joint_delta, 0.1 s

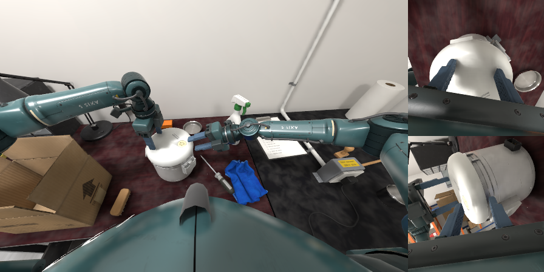R joints 76 41 -102 103 -45 18 22, 443 18 175, 11 89 -44, -6 -43 -90, 46. L joints 83 41 -86 102 -96 91 144, 458 165 194, 1 1 -100, 99 -13 1, 70. Torso joints 403. Base. Head -2 47. Camera 109 -3 580, 68 -3 -74, -4 -100 0

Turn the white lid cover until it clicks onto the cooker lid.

R490519510506503513486500 B500500500
